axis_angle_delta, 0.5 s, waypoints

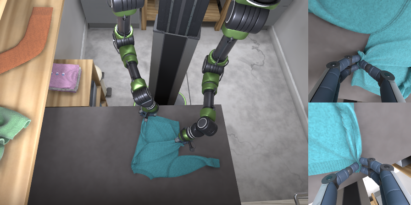R 286 -86 39, -1 -19 -98, -7 -98 19, 0, tips 0 -9 143, 12 7 145, -12 7 145. L 413 141 67, 1 -1 -100, 35 -94 1, 0, tips 0 6 144, 12 -7 146, -12 -7 146. Base. Camera 734 -39 1186, -42 -1 -91, -17 98 7

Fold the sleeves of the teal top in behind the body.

right position: 0.1 2.1 -0.2; rotation: -1.00 0.08 0.00 15.9; thumb: 0.0 0.5 -0.2; index: 0.0 -0.4 -0.1; middle: 0.0 -0.4 -0.1
left position: 0.0 -0.2 0.0; rotation: -0.93 -0.36 0.00 6.2; gripper: 0.0; thumb: 0.0 -0.7 -0.3; index: 0.0 0.6 -0.2; middle: 0.0 0.5 -0.3
base: 0.0 0.0 0.0
